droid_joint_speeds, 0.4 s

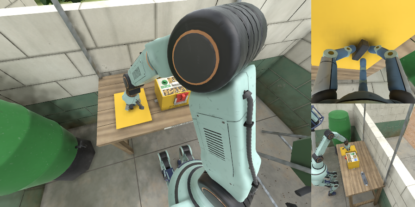R joints -26 20 109 10 25 -74, 434 266 34, 16 25 -95, -3 97 25, 35, tips 0 -29 147, 20 11 147, -22 12 146. Torso joints 146. Base. Camera 51 193 602, 52 -14 -84, -25 -97 0

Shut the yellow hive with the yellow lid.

[0.00, 0.00, 0.00, 0.00, 0.00, 0.00, 0.81, 0.000, 0.000, 0.000, -0.011, -0.006, 0.000, 0.011, -0.006, 0.000, 0.000, 0.000, 0.000, 0.000]
